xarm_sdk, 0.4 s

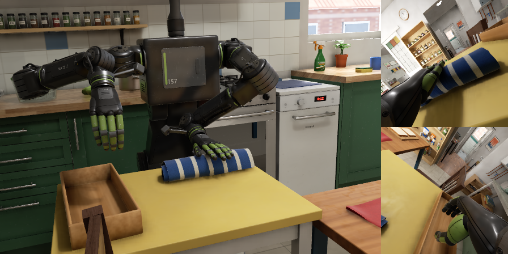R 471 -302 153, -1 0 -100, 100 -1 -1, 52, tips 15 14 124, 21 80 125, 4 80 125, -13 81 122, -28 83 110. L 387 -33 -6, 52 -6 -85, -85 -11 -51, 29, tips 56 -104 73, 27 -144 97, 4 -153 102, -18 -145 97, -40 -123 85. Base. Camera 1360 -377 395, -93 29 -24, 31 95 -5
right.set_servo_cartesian([471.3, -301.9, 153.3, -179.7, -0.1, 89.7])
right.set_gripper_position(457)
right.move_thumb(14.6, 13.7, 124.5)
right.move_index(21.1, 80.2, 125.2)
right.move_middle(3.9, 80.4, 125.3)
right.move_ring(-12.7, 80.9, 121.9)
right.move_little(-28.0, 82.5, 109.6)
left.set_servo_cartesian([386.7, -32.8, -6.0, -149.2, -6.3, -86.3])
left.set_gripper_position(258)
left.move_thumb(56.3, -104.3, 73.3)
left.move_index(26.8, -143.7, 97.1)
left.move_middle(4.0, -153.2, 102.0)
left.move_ring(-18.0, -144.5, 97.2)
left.move_little(-39.8, -122.6, 85.1)
base.move(0.0, 0.0, 0.0)

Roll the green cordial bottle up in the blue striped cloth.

right.set_servo_cartesian([471.7, -301.8, 153.0, -179.7, -0.1, 89.7])
right.set_gripper_position(460)
right.move_thumb(14.7, 13.4, 124.5)
right.move_index(21.1, 80.4, 125.2)
right.move_middle(4.0, 80.5, 125.2)
right.move_ring(-12.6, 81.1, 121.9)
right.move_little(-27.9, 82.7, 109.6)
left.set_servo_cartesian([383.3, -32.2, -7.8, -149.4, -6.1, -86.3])
left.set_gripper_position(267)
left.move_thumb(55.0, -103.3, 74.9)
left.move_index(26.9, -143.7, 97.1)
left.move_middle(4.0, -153.3, 101.9)
left.move_ring(-18.0, -144.6, 97.1)
left.move_little(-39.4, -122.7, 85.3)
